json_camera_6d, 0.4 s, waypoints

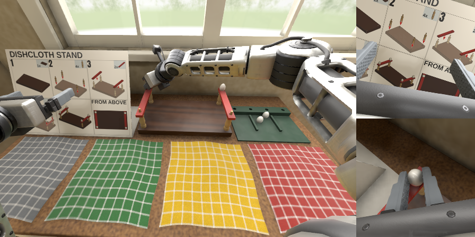R -123 -142 591, -57 12 81, 68 -50 54, 21. L -337 -59 348, -13 -50 86, 99 -9 10, 110. Base. Head -18 42. Camera 406, 0 -74 -67
{"right": {"position": [-0.123, -0.142, 0.591], "rotation": [-0.469, -0.861, -0.200, 0.677, -0.495, 0.544], "gripper": 0.021}, "left": {"position": [-0.337, -0.059, 0.348], "rotation": [-0.025, -0.864, -0.503, 0.991, -0.089, 0.103], "gripper": 0.110}, "base": [0.000, 0.000, 0.000], "head": [-0.315, 0.734]}

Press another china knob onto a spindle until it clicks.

{"right": {"position": [-0.122, -0.142, 0.590], "rotation": [-0.476, -0.860, -0.186, 0.678, -0.493, 0.545], "gripper": 0.000}, "left": {"position": [-0.337, -0.059, 0.349], "rotation": [-0.025, -0.865, -0.502, 0.991, -0.089, 0.103], "gripper": 0.110}, "base": [0.000, 0.000, 0.000], "head": [-0.314, 0.734]}
